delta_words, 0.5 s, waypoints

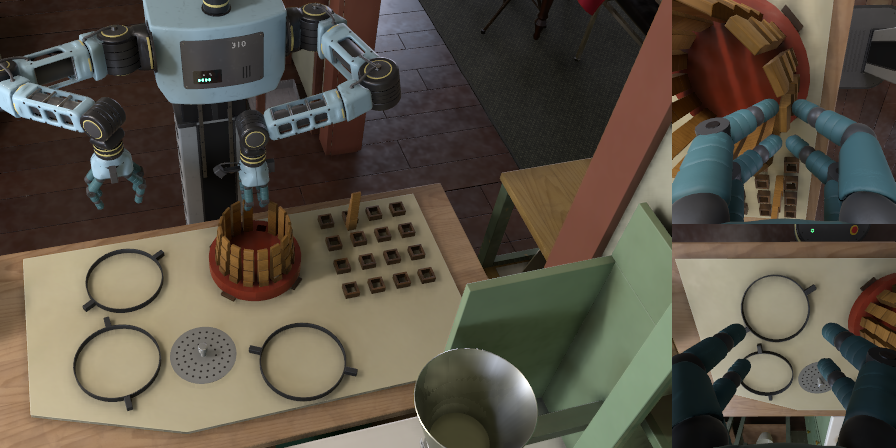R -382 1316 1185, 0 100 0, 96 0 28, 65, tips 19 -40 131, 19 40 131, -19 40 131, -19 -40 131. L -94 1436 1293, 1 100 -6, -26 6 96, 10, tips 19 14 130, 19 -12 131, -19 -9 130, -19 10 130. Base. Camera 2455, 5 76 65, 100 -7 0

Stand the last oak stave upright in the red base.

R right 0 tipaway 0 close 1t500500500i500500500m500500500r500500500 L right 8 up 32 away 1 open 10t500504501i500494500m500491501r500509501 B500500500
